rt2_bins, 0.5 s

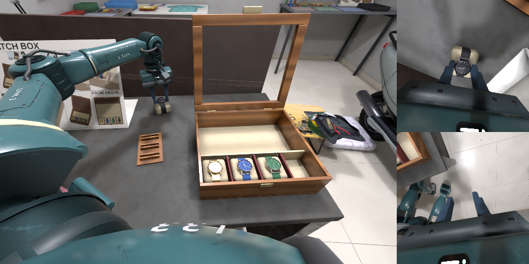R 394 -265 201, 0 -1 -100, 48 -88 1, 45. L 511 474 52, 0 0 -100, -79 61 0, 38. Base. Head 32 45. Camera 99 43 436, 61 37 -70, 52 -85 0

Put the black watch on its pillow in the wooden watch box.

0 128 128 128 128 128 128 151 125 126 140 128 128 128 183 128 128 128 128 128
